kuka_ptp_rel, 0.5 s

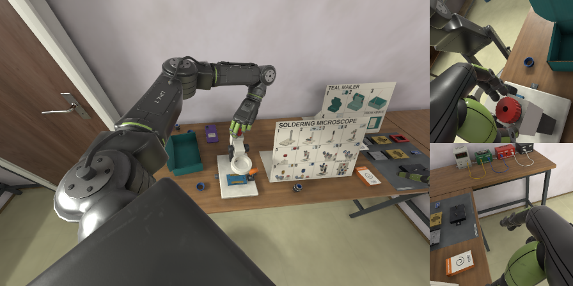R joints 41 24 -25 99 -5 -93 106, 633 -282 272, 66 17 -73, 25 -97 0, 96, tips 15 -11 123, 23 103 125, 7 105 125, -10 40 66, -21 39 59. L joints 95 37 -104 67 120 -111 -141, 467 272 239, 0 0 -100, 99 13 1, 45, tips 15 -16 124, 24 -77 125, 6 -76 125, -10 -41 61, -21 -39 55. Torso joints 463. Base. Head 43 50. Camera 82 52 667, 47 44 -76, 68 -74 0

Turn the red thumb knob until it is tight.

R: PTP_REL {A1 0.12, A2 0.03, A3 0.06, A4 0.07, A5 0.09, A6 -0.15, A7 -0.10}
L: PTP_REL {A1 -0.62, A2 16.07, A3 2.90, A4 10.92, A5 10.66, A6 26.14, A7 46.13}
L: GRIP(45.6)
L: SET_index({index_x 0.0, index_y 2.5, index_z 0.2})
L: SET_ring({ring_x 0.1, ring_y 0.2, ring_z 3.0})
L: SET_little({little_x -0.2, little_y -0.1, little_z 1.9})
SET_torso({t1 -1.4})
